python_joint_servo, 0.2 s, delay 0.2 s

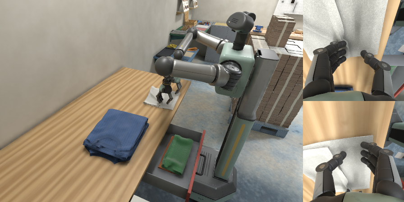R joints 105 23 -116 116 -67 5 0, 439 -88 893, 0 -1 -100, -100 -1 0, 36, tips 0 -28 144, 23 26 147, 0 26 147, -23 27 147. L joints 102 30 -110 117 -73 1 170, 449 117 905, 3 -1 -100, -99 10 -3, 37, tips 0 28 145, 23 -26 146, 0 -27 147, -23 -26 146. Torso joints 726. Base. Camera 128 1176 1635, 31 -77 -55, -92 -39 3
right.servo_j([1.839, 0.394, -2.019, 2.019, -1.167, 0.079, 0.004])
right.gripper.move(0.036)
right.move_thumb(0.000, -0.028, 0.144)
right.move_index(0.023, 0.026, 0.147)
right.move_middle(0.000, 0.026, 0.147)
right.move_ring(-0.023, 0.027, 0.147)
left.servo_j([1.779, 0.528, -1.911, 2.050, -1.271, 0.024, 2.968])
left.gripper.move(0.037)
left.move_thumb(0.000, 0.028, 0.145)
left.move_index(0.023, -0.026, 0.146)
left.move_middle(0.000, -0.027, 0.147)
left.move_ring(-0.023, -0.026, 0.146)
torso.move(0.726)
base.move(0.000, 0.000, 0.000)

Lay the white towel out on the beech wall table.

right.servo_j([1.840, 0.394, -2.019, 2.019, -1.167, 0.081, 0.004])
right.move_thumb(0.000, -0.028, 0.145)
right.move_index(0.023, 0.025, 0.147)
right.move_middle(0.000, 0.025, 0.147)
left.servo_j([1.866, 0.495, -1.965, 1.986, -1.235, 0.106, 2.930])
left.move_thumb(0.000, 0.027, 0.145)
